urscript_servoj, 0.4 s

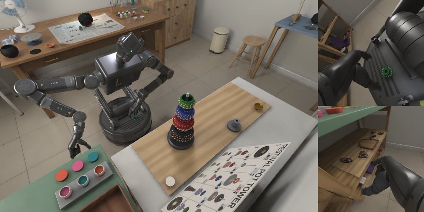R joints 62 108 -66 143 18 -68 166, 454 -463 624, 63 10 -77, 13 -99 -2, 58, tips 15 -3 124, 15 97 125, 6 44 74, -10 41 66, -21 39 59. L joints 20 46 -80 127 0 -43 -3, 139 44 346, 0 0 -100, -9 100 0, 95, tips 15 7 124, 23 -101 125, 7 -103 125, -10 -40 66, -22 -39 59. Torso joints 22. Base. Camera 1080 -378 1515, -55 41 -73, 60 80 -1
servoj([1.0844, 1.8838, -1.1469, 2.4901, 0.3067, -1.1816, 2.8995]) # right
rq_move(100) # right
set_thumb([0.015, -0.003, 0.124]) # right
set_index([0.015, 0.097, 0.125]) # right
set_middle([0.006, 0.044, 0.074]) # right
set_ring([-0.010, 0.041, 0.066]) # right
set_little([-0.021, 0.039, 0.059]) # right
servoj([0.3428, 0.7982, -1.3937, 2.2159, 0.0085, -0.7586, -0.0481]) # left
rq_move(4) # left
set_thumb([0.015, 0.007, 0.124]) # left
set_index([0.023, -0.101, 0.125]) # left
set_middle([0.007, -0.103, 0.125]) # left
set_ring([-0.010, -0.040, 0.066]) # left
set_little([-0.022, -0.039, 0.059]) # left
set_torso([0.022])
set_base([0.000, 0.000, 0.0000])

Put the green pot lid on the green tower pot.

rq_move(99) # right
set_ring([-0.010, 0.041, 0.067]) # right
servoj([0.3236, 0.7863, -1.3938, 2.1677, -0.0142, -0.7203, -0.0447]) # left
rq_move(112) # left
set_thumb([0.015, -0.016, 0.124]) # left
set_index([0.023, -0.079, 0.125]) # left
set_middle([0.007, -0.082, 0.125]) # left
set_little([-0.021, -0.040, 0.058]) # left
set_base([0.000, 0.000, 0.0001])
